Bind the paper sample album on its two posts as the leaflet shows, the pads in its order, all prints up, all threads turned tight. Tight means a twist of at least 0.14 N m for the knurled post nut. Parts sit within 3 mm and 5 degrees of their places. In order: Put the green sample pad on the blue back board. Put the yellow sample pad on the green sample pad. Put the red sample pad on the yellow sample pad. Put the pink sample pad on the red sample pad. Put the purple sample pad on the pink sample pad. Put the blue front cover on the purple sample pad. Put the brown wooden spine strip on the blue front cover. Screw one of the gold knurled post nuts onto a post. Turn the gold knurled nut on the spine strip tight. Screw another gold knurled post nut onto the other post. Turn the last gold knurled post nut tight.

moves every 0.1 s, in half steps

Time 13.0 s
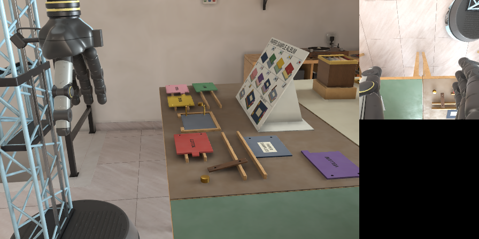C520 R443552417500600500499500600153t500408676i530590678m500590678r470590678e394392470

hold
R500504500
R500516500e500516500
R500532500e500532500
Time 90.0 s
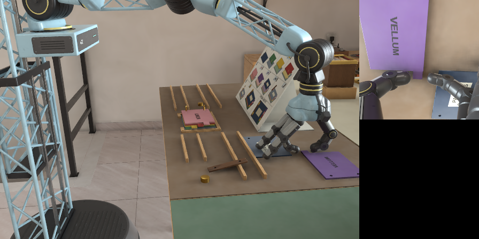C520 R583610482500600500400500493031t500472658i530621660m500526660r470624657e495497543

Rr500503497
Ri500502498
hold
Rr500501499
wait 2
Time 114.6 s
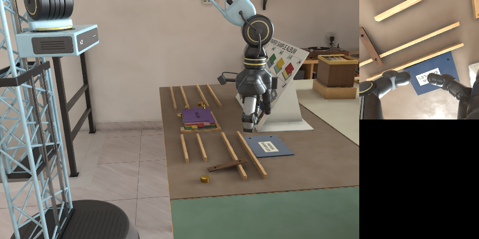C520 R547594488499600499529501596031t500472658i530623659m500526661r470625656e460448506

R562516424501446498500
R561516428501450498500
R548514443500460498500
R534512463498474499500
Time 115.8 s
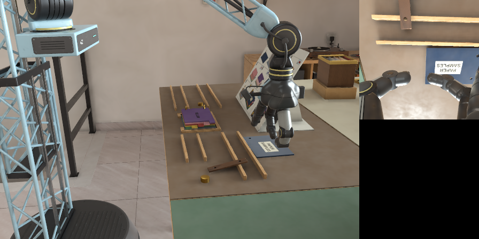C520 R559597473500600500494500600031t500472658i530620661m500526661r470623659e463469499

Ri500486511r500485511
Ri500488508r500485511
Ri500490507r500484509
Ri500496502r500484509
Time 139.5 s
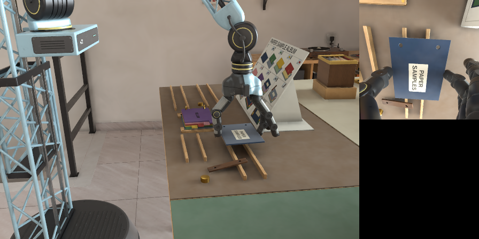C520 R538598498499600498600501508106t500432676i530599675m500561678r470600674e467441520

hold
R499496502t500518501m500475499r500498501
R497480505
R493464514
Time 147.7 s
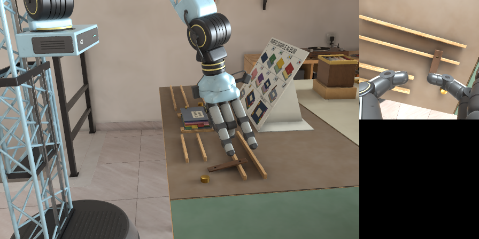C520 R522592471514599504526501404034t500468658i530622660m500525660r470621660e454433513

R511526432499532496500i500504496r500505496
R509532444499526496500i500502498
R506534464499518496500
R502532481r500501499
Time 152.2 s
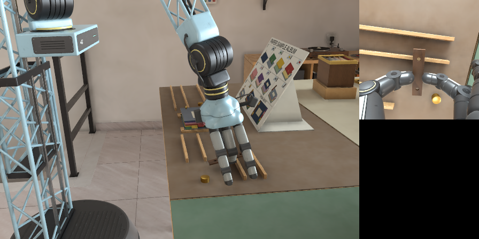C520 R524603461517599502516500401014t500478659i530609668m500515660r470610668e457444505

Rm500483490
Rt500512493i500497502r500497501
Rm500481489r500498501
R499496502
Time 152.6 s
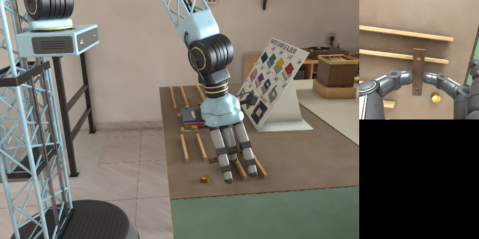C520 R525602461517599503516500401014t500478659i530607670m500515660r470606670e457444506

R499478502500498500500t500513492i500497501m500480488r500498501
R498458509500492500500
R493446532500472502500t500514492i500497501m500479487r500497502
R488450560501450504500
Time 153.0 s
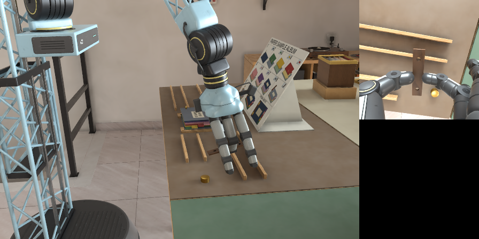C520 R524595464516599504524500403014t500478659i530603672m500515660r470604671e454439507

R486464579499434504500t500515491i500498501m500478486r500497502
R484480590499424504500
R481492595499420504500t500516490i500498502m500476485r500497501
R483494592499422504500
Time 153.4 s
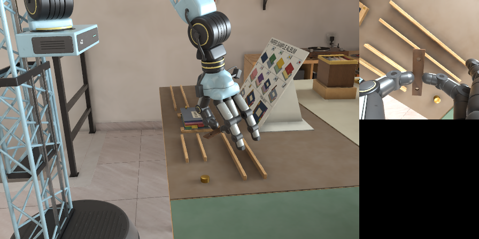C520 R521590481510599509569500427014t500478659i530602673m500515660r470601673e451431510

R481494593497422505500t500517490i500497502m500475484r500498501
R481494595497422503500e498482517
R482496597497422503500t500518489i500497501m500474483r500498501
R481498593497422503500
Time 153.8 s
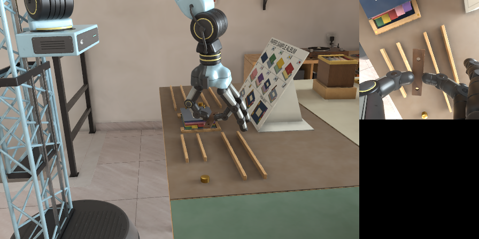C520 R517589501503600510597500475014t500478659i530599675m500515660r470599674e450427515

R483498594497422503500t500519488i500497501m500473482r500497502
R481500595496422501500
R481502595498422500500
R481502593498422500500i500498501r500498501
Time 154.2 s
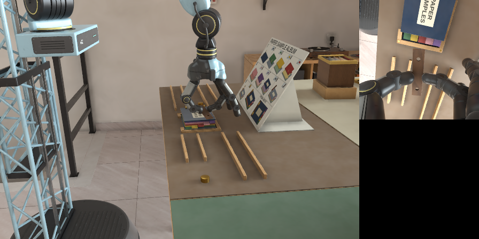C520 R513589520498600507595500531014t500478659i530596675m500515660r470597676e452423521

R481502595496422499500
R480504597496422499500
R480506597498424499500
R481508593500424498500
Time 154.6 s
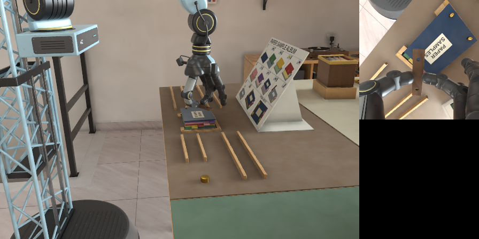C520 R509590540496600502564501577014t500478659i530595676m500515660r470596676e456420530

R480508591499422496500e517494537
R481508595499422496500e518494541
R480510589499428496500e520496542
R482512578499436496500e520500540
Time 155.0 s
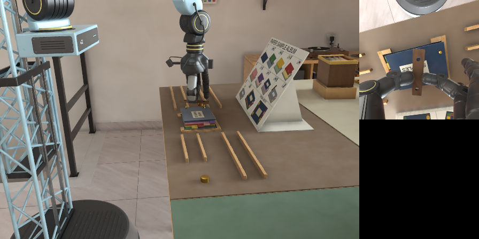C520 R506592559499600499514501599014t500478659i530595676m500515660r470595676e460419538

R488520554500456498500
R493526530501476498500
R496520511502490500500
hold
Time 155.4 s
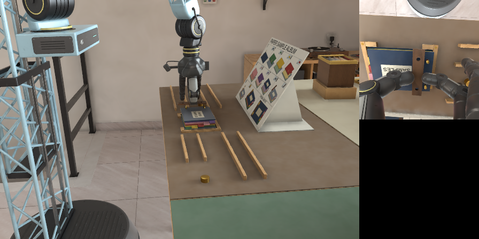C520 R504596566500600499491501600014t500478659i530595676m500515660r470595676e464421543

hold
R508502517498500499500
R515506529
R516510533496500499500
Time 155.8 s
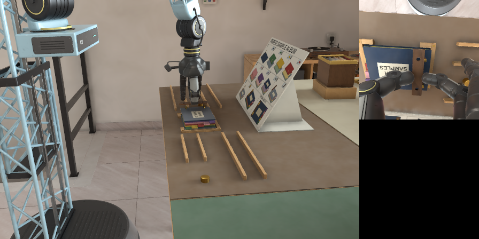C520 R505597569501600498491502600014t500478659i530595676m500515660r470595676e466422546

R511512520
R506508509498500499500
R502502501500500498500
hold
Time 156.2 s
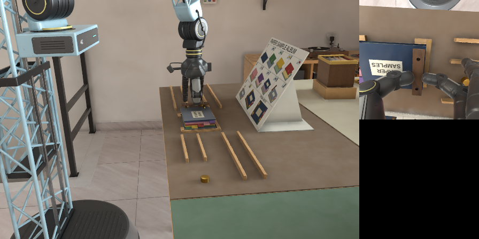C520 R507599572501600497491503600014t500478659i530595676m500515660r470595676e468423551

hold
R500504500
R500508502
R500510500
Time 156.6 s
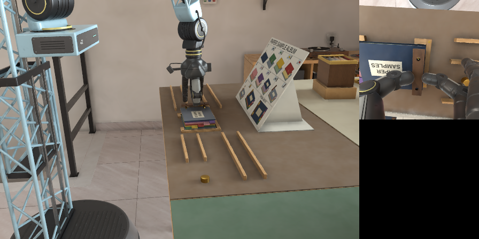C520 R507599572501600497491503600014t500478659i530595676m500515660r470595676e469423551

R500510500
R500512500
R500514500
R500510500
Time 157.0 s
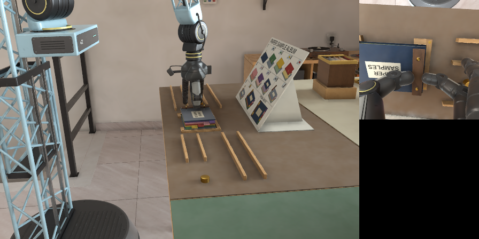C520 R507602572502600497491503600014t500478659i530595676m500515660r470595676e471425552

hold
hold
Rt500515491m500479488r500499500
Rt500505497m500492496
Rt500499500m500500501r500501500
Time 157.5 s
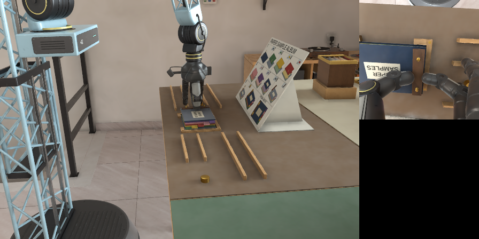C520 R507602572502600497491503600014t500478659i530595676m500515660r470594676e471425553

Rm500501500r500501500
Rt500499500
Rt500498500m500502499
Rt500496500i500514493m500506500r500514492
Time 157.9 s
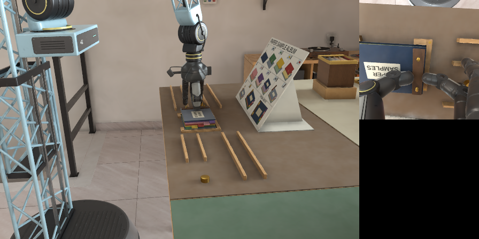C520 R507602572502600497491503600016t500477659i530595676m500516660r470596676e471425553

Rt500494499i500520489m500509500r500517490
Rt500494499i500522486m500509500r500516490
Rt500496499i500516489r500516489
Ri500511491r500513490
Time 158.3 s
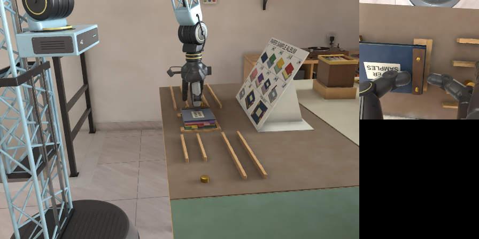C520 R507602572502600497491503600031t500471658i530618663m500525660r470615665e471425553

Ri500506495
Ri500502498r500503497
hold
Rt500501500i500505496r500503497
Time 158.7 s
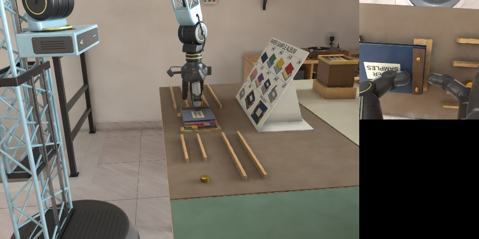C520 R507602572502600497491503600033t500470658i530621660m500526660r470620661e471425553

hold
Ri500503497
Rr500503497
Rr500506495
